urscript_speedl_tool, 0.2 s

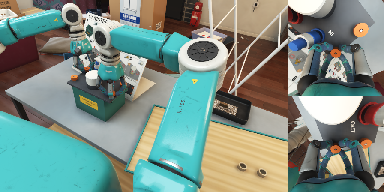R -88 430 532, -1 100 0, 100 1 6, 24, tips 0 -19 122, 18 0 122, 0 19 123, -20 0 122. L -212 431 686, 14 99 -9, -55 0 -83, 24, tips 0 18 122, 19 0 122, 0 -19 123, -19 0 122. Base. Camera 566, 4 63 77, 100 -6 0

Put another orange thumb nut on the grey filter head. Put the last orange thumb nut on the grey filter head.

speedl(in_tool([0.000, 0.000, 0.000, 0.00, 0.03, -2.15]), a=5) # right
rq_move(194) # right
set_thumb([0.000, -0.010, 0.001]) # right
set_index([0.008, 0.000, 0.002]) # right
set_middle([0.000, 0.012, 0.002]) # right
set_ring([-0.012, 0.000, 0.001]) # right
speedl(in_tool([0.002, 0.003, -0.011, 0.00, 0.03, -2.16]), a=5) # left
rq_move(197) # left
set_thumb([0.000, 0.000, 0.000]) # left
set_index([0.000, 0.000, 0.000]) # left
set_middle([0.000, 0.000, 0.000]) # left
set_ring([-0.006, 0.000, 0.002]) # left
set_base([0.000, 0.000, 0.00])
